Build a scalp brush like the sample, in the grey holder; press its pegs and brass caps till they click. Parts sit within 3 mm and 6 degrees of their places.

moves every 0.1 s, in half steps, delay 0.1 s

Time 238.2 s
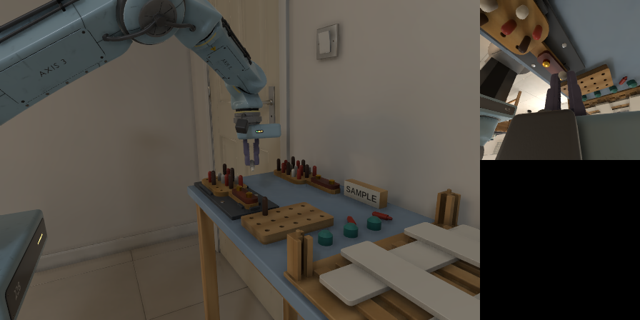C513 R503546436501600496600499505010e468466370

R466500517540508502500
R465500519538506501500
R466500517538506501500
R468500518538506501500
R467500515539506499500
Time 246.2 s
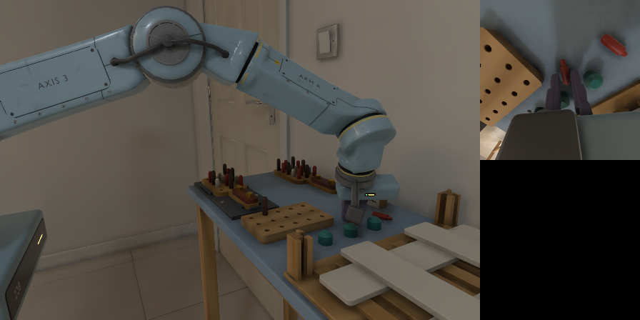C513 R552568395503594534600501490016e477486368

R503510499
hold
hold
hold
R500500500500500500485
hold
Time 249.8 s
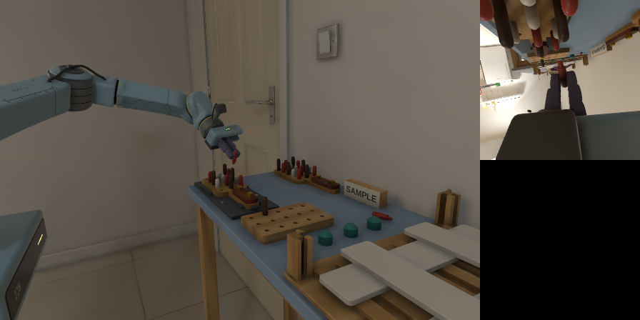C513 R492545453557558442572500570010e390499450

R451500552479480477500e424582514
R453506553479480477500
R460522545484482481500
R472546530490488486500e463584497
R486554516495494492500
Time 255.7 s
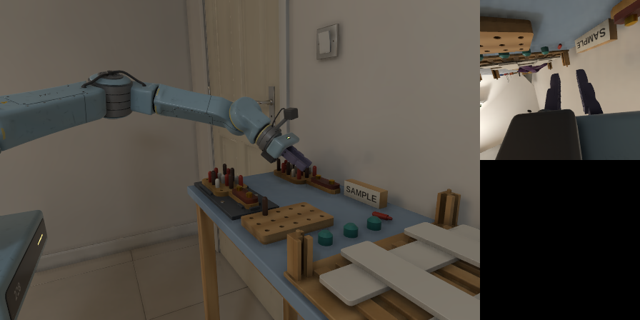C513 R542548419567560456554501584024e430499438

R579500438507496509500
R579508438505498508500
R579526442505498508500
R571542447505498508500
R560556454506498507500
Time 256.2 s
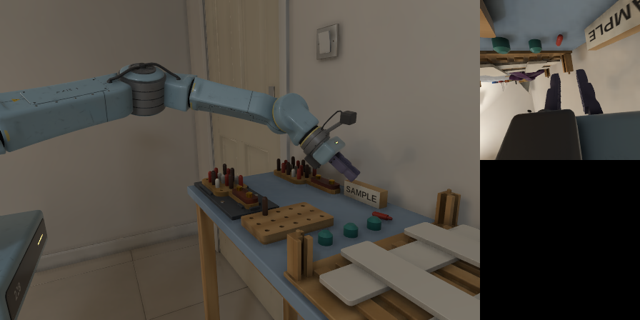C513 R566553401562568462552500586024e454501420

R542560467504498506500
R523544483
R508526496
R500512500
hold
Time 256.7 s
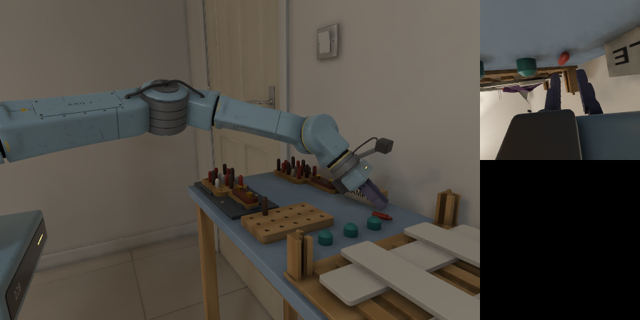C513 R572563397561571464551500586024e461508413

hold
hold
hold
R500506500
R500512500
R500516500502500501500
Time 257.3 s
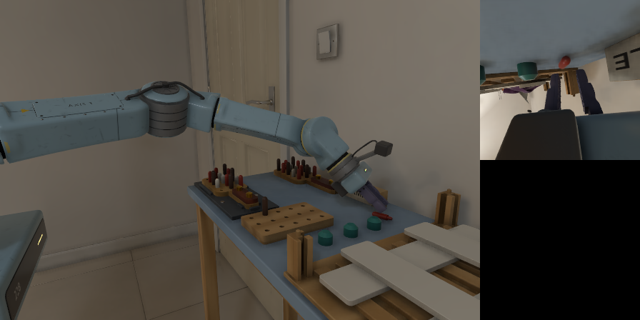C513 R572565397561571464551500586024e461509413

R500518500
R500516500
R501510503
hold
hold
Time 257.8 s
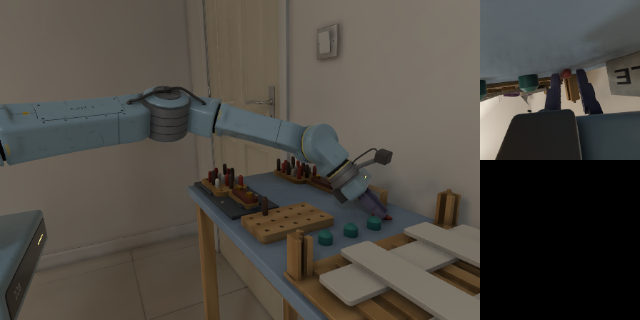C513 R572568397561571464551500586024e462511412

R500500500
hold
hold
R500500500500500500477
hold
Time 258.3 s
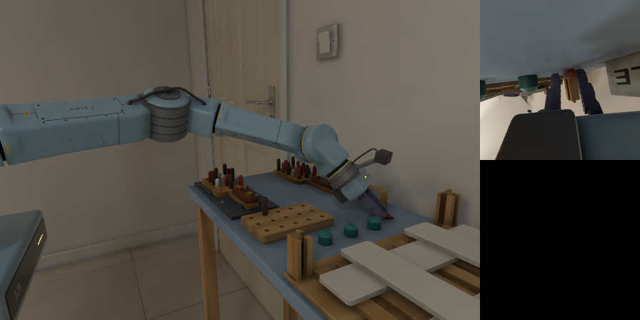C513 R572568397561571464551500586017e462511412

hold
hold
hold
hold
hold
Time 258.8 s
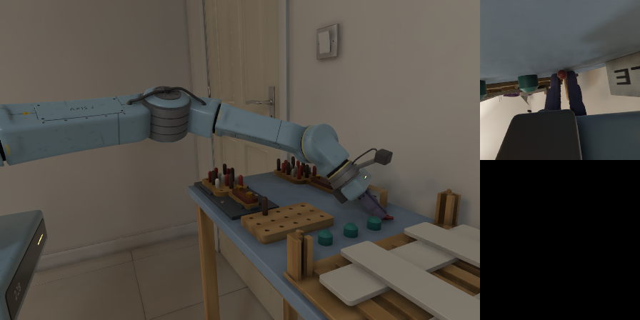C513 R572568397561571464551500586010e462511412

R500492500
R497480501
R484480509500506500500e487478512
R465490519500512500500
R464504521498512499500
R478516513498508499500
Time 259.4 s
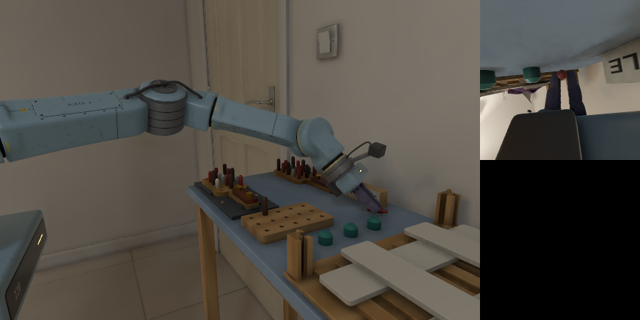C513 R567564400559571461556499583010e457508417

R490520505
R495516502
hold
hold
R501502498500500500510
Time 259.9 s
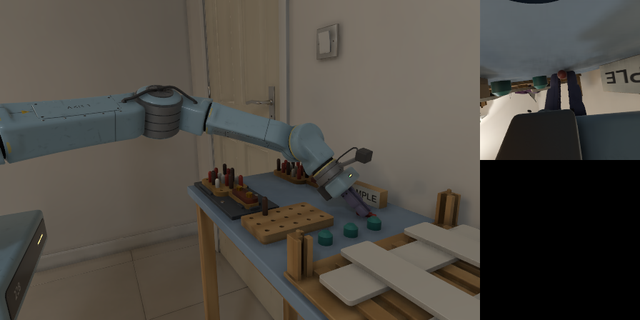C513 R565568401558570459558500582010e456510419

hold
hold
hold
hold
R500488500
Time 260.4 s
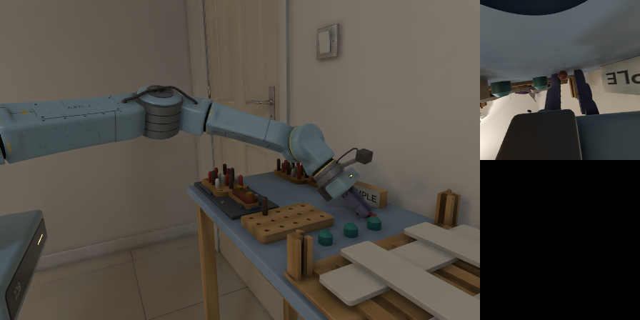C513 R565568401558570459558500582021e456511419

R498474499
R495468502
R492470505
R492486504
R496504500
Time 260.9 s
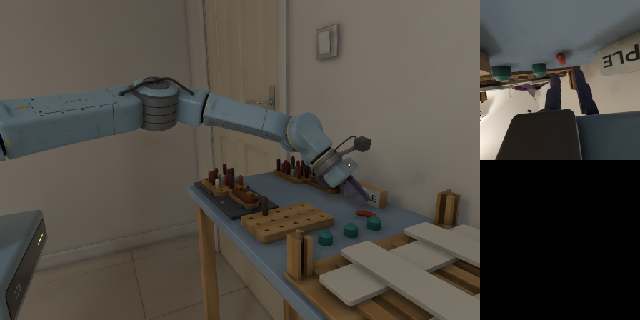C513 R563562401558570459558500582021e454506420

R499510502
hold
R500502500
hold
hold
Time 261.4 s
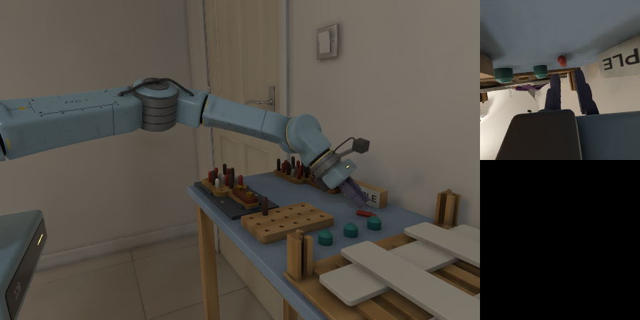C513 R563563401558570459558500582021e454507420

hold
R502506501
R503514499502502501500
R501520498
R501520498
R501514503
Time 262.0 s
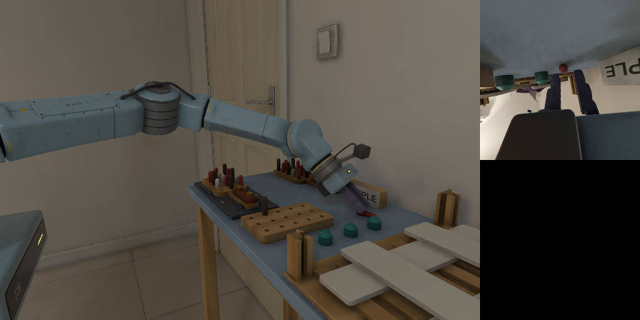C513 R563567401557571459558499581021e455509420

R503510503
hold
R500502500
hold
hold
R500500500500500500480
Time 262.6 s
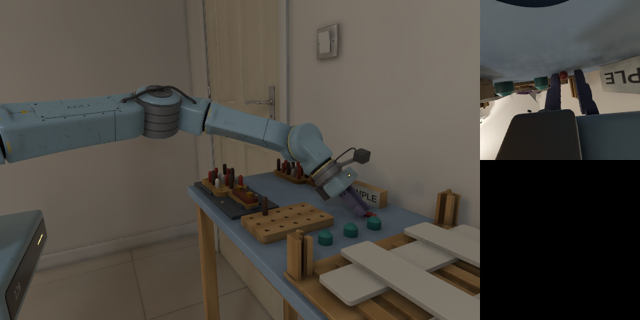C513 R564568402557571459558499581021e456510419

hold
hold
hold
hold
hold
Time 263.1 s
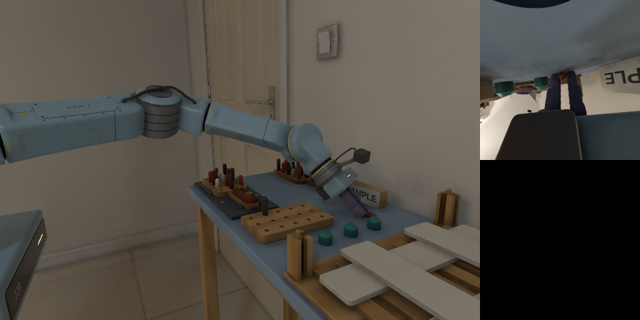C513 R564568402557571459558499581010e456510419

R500498500
R500484500
R496468500501500503500
R482444508505504508500
R467426515512508515500
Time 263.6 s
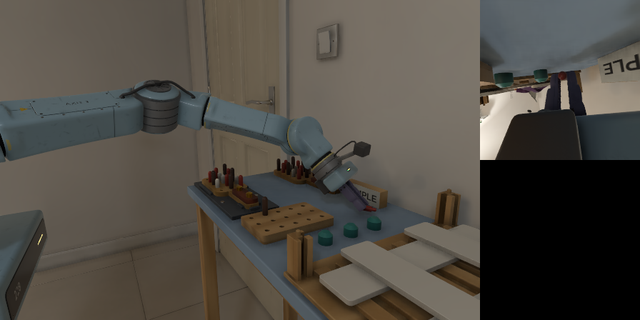C513 R562561402555573460559500581010e455505420

R449422522517510523500
R440436524522510527500
R435458527524512528500
R435482527524514528500
R434498529526512529500
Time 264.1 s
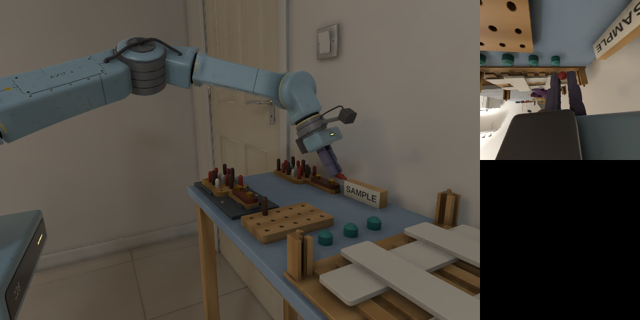C513 R546547409533590472567499574010e450484418

R434502529526512529500
R434502529526512527500e495452479
R436504529526512527500
R436502529526514527500
R435504531527514525500
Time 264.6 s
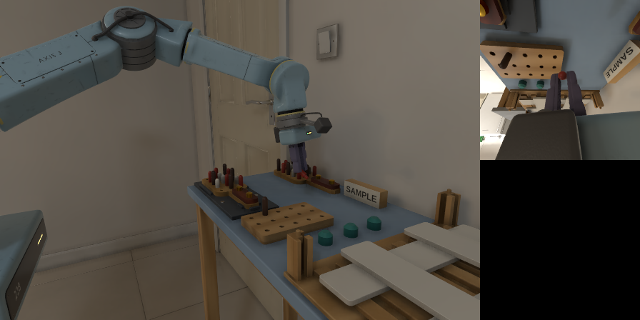C513 R528547417507600493575500566010e447472413

R436502529530512524500
R436500529530512524500
R438500530530512524500
R437500532530512522500
R437498532531512520500
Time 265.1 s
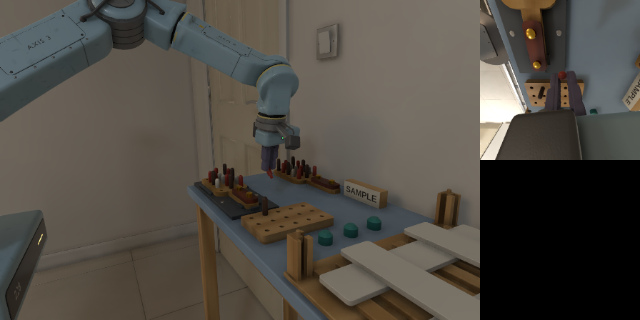C513 R510547426486597521582500557010e445461408

R439498531531512520500
R439498531531512520500
R439498531531512520500
R439500531532512518500
R442506530532512516500
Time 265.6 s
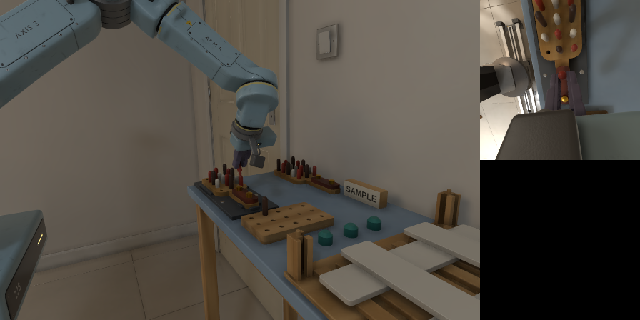C513 R493546435474582550588500547010e443454401

R450526526527510514500
R461542520521508512500
R479542511512504507500
R492532504
R497518501
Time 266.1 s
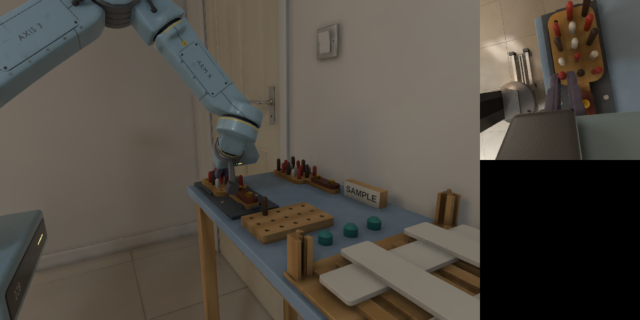C513 R485555439470571564591500542010e447457400

hold
hold
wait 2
R501506498
R501510498
R501514498
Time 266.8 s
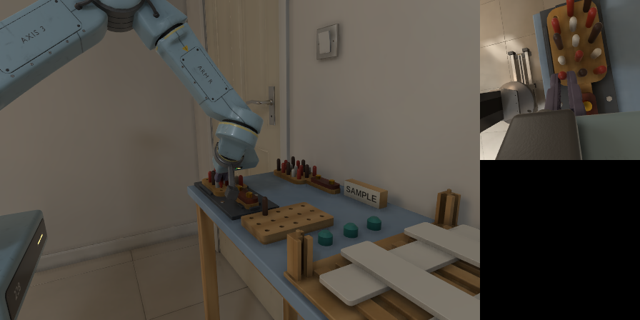C513 R485557439471571564591500542010e448458400

R500514500
R500516500
R498516499497500501500
R498520499
R496524500496500500500
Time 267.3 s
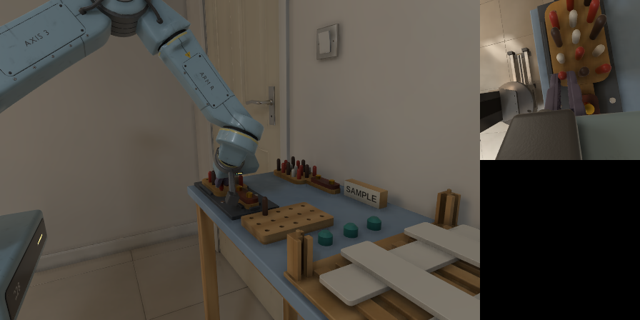C513 R485560439470571564591500542010e449460401

hold
hold
R498510499497500501500
R499504497500500500500
R501502498
hold
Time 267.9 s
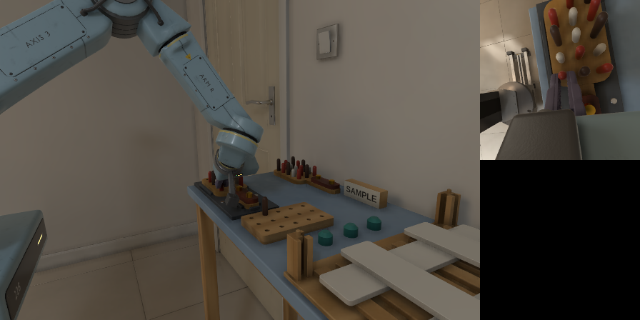C513 R485560439471571564591500542010e449460400

hold
R500502500500500500510
R500502500500500500505
hold
hold
R500492500
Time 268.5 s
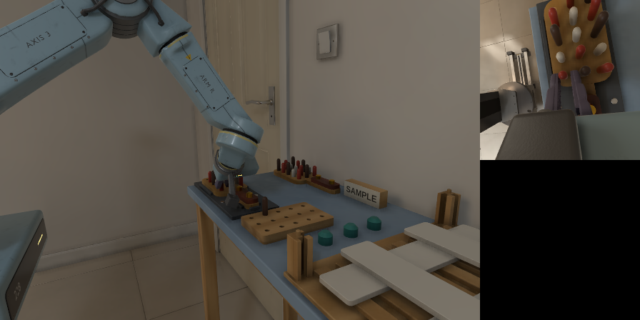C513 R485560439471571565591500542016e450460400

R498480499
R500462496498500499500
R503444493496500499500e472464494
R511448481491500497500
R524468464480500490500
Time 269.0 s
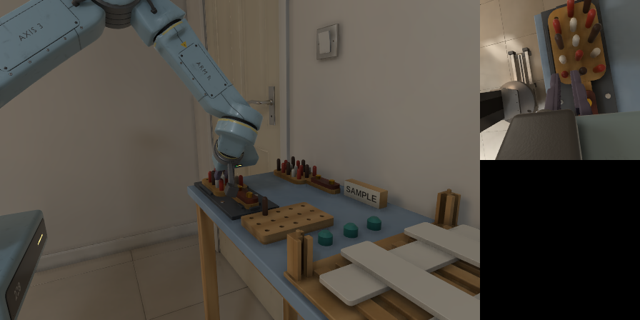C513 R485551438471572563591500541016e444453399

R534488449473500488500
R539498442469500486500
R540504438467500486500
R541504436465500485500
R541504436465500485500
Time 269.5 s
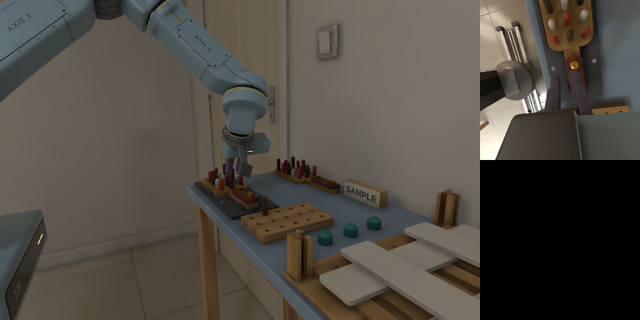C513 R496549421483591538591500541016e441452402

R541504436468500484500
R541504436468500484500
R541502436465498485500
R538504444469498486500
R529508455476500489500
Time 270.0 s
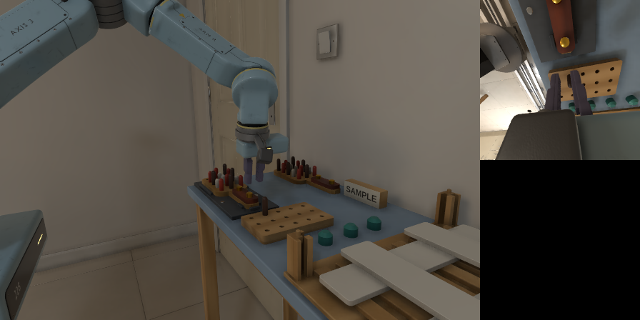C513 R506550405495599510591500542016e440456408

R518512468484500492500
R509516486
R501514496
hold
hold
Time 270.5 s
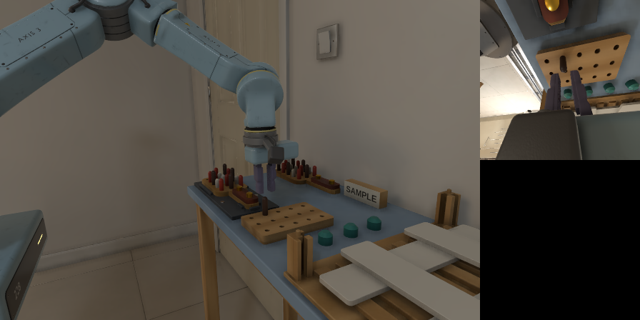C513 R510553399500600501591500542016e441459410

hold
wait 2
R499510502498500499500
R497520501
R497526501497500501500
R500524500
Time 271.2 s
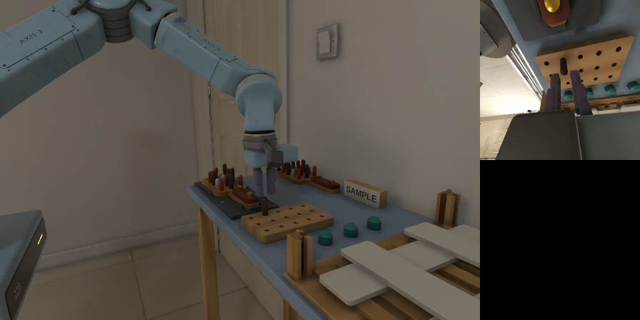C513 R509555400500600500591500542016e441461411

R502520501
R504514501
hold
hold
hold
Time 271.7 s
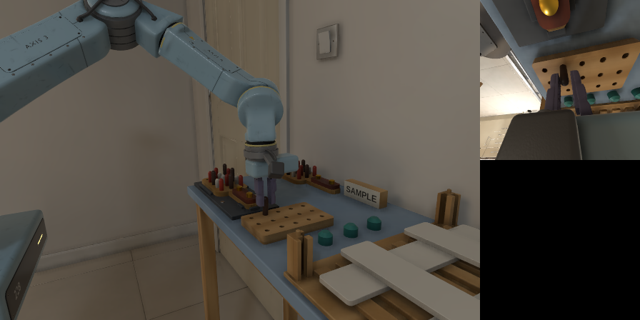C513 R510559400500600499591501542016e443464412

hold
R500502500500500500485
hold
hold
hold
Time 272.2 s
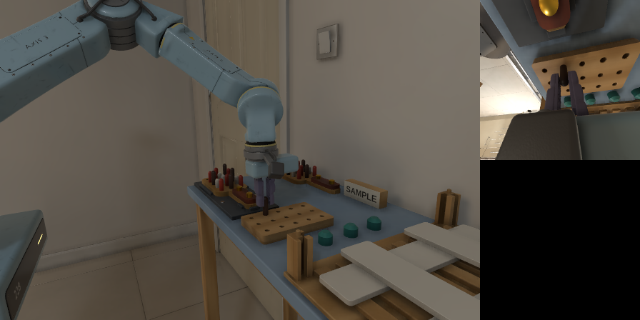C513 R510559400500600499591500542011e443464412

hold
hold
R500498500
R497486501
R496470505
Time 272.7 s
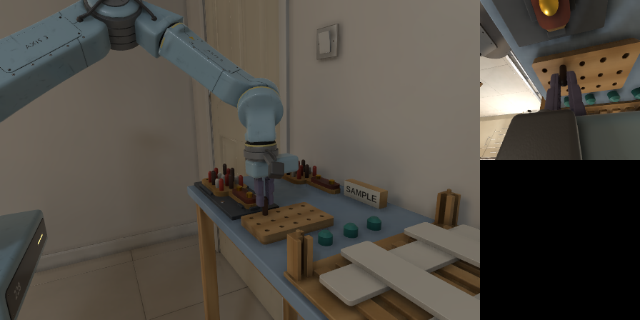C513 R510558400500600499591501542010e442463412

R489448519
R479434539
R468436558
R458448572500500500500
R452468582
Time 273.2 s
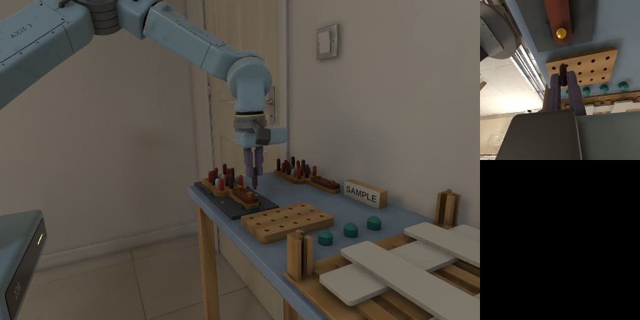C513 R503543412500600499591500542010e430454414

R450486588
R451498591
R450500588502500501500
R448500589
R449500590
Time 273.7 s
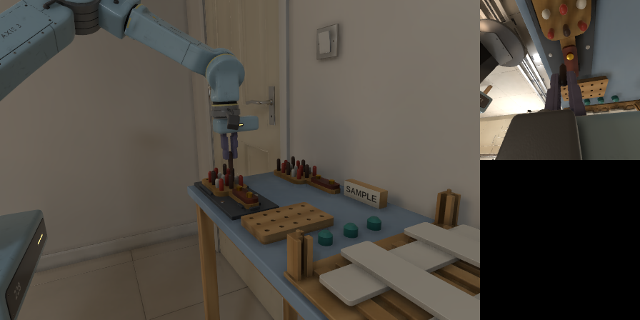C513 R487541439500600500591500542010e417454422

R449502590
R449502590
R451510586
R455522579
R468540556
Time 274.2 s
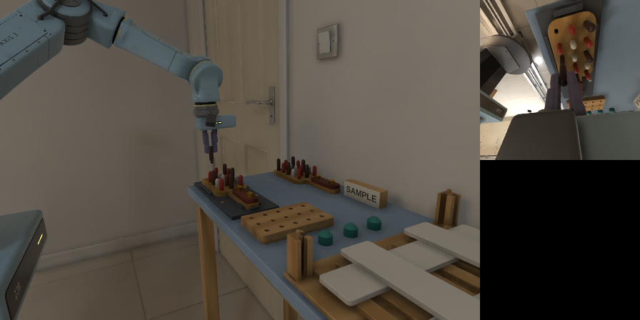C513 R474545462500600499591500542010e407459430

R482554532
R493546514
R499530504
R501514498
R500504500
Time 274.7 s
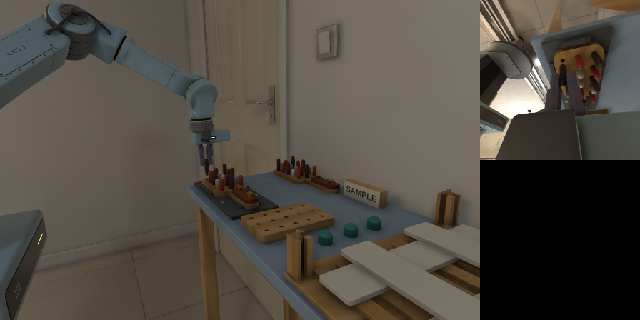C513 R473554464500600500591500542010e407465434

hold
R500500500
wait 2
R500506500
R500512500
R500516500
R500516500
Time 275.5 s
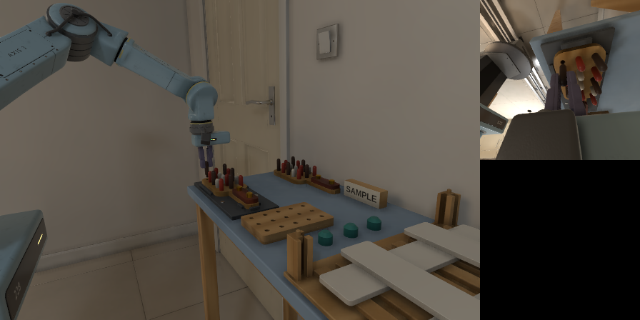C513 R473555464500600500591500542010e407466435

R500516500
R498518499
R498526499497500501500
R497528497497500503500
R497528497
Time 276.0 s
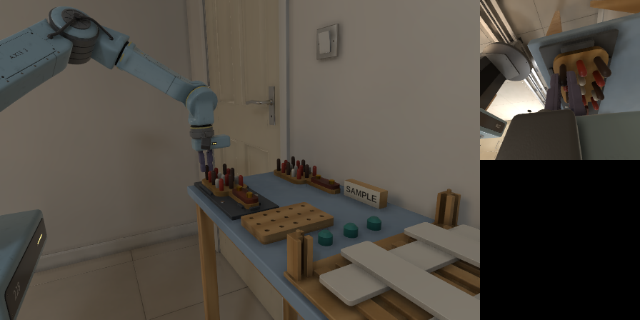C513 R473559464500600500591500542011e408468436

R497516497
R498506499
R500498500500500500500
hold
R500496500
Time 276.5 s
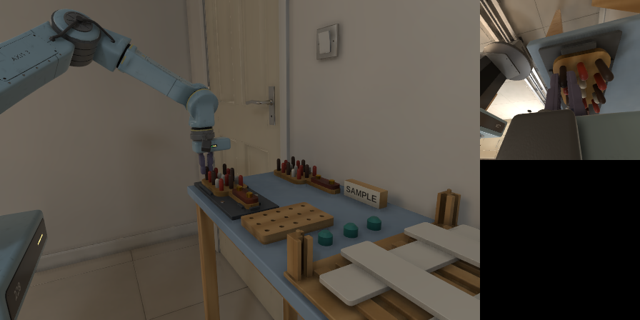C513 R473559464500600500591500542010e408468436

hold
hold
hold
hold
R500500500500500500510
R500500500500500500505
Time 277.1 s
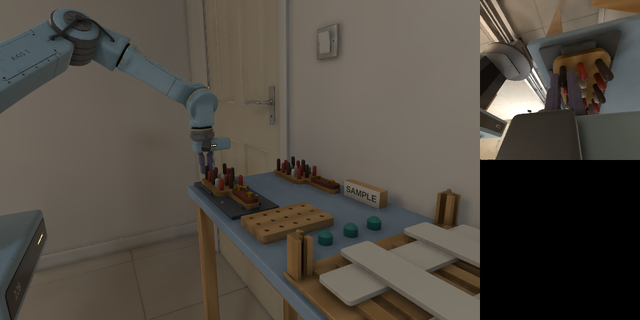C513 R473559464500600500591500542011e408468436

hold
hold
R500492500
R498480499
R493458497
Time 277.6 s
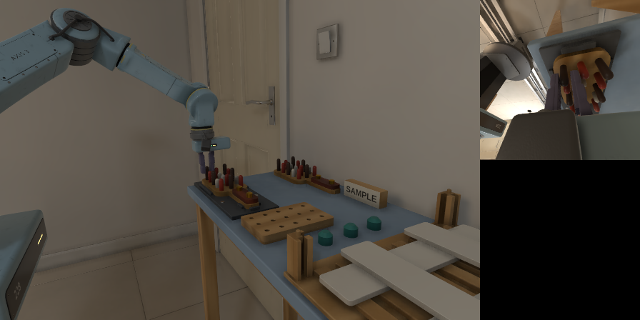C513 R473557464500600500591500542016e407467435

R484436492
R469424486
R453420478
R443426475
R441440474
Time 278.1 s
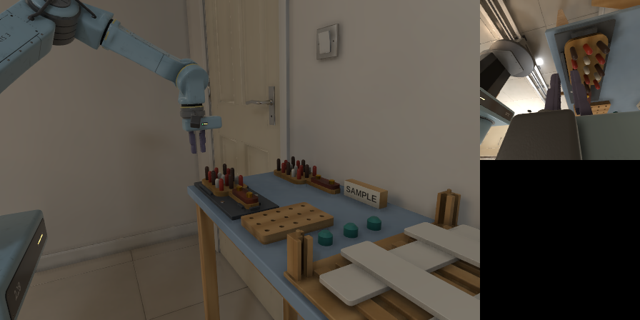C513 R464539461500600500591500542016e396451427

R451464477
R465488485
R482502491
hold
hold
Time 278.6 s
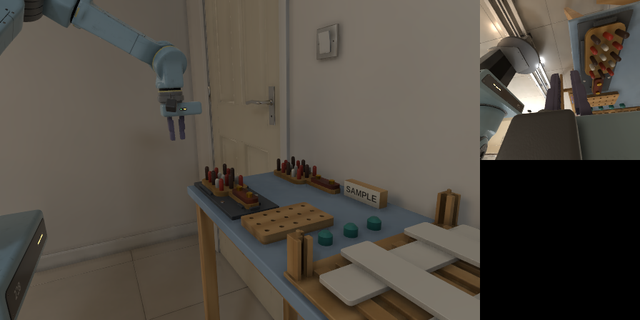C513 R454533456500600500591500542016e389446423

hold
hold
hold
hold
hold
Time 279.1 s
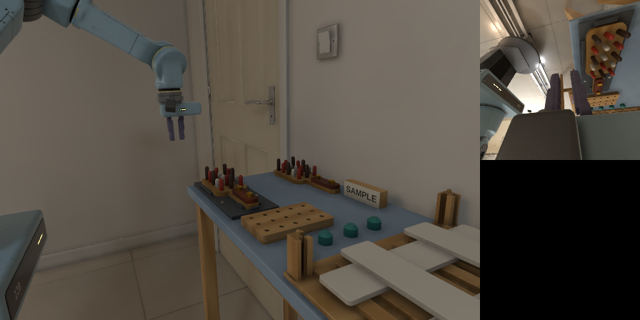C513 R455533456500600500591500542016e389446423

hold
hold
hold
hold
hold
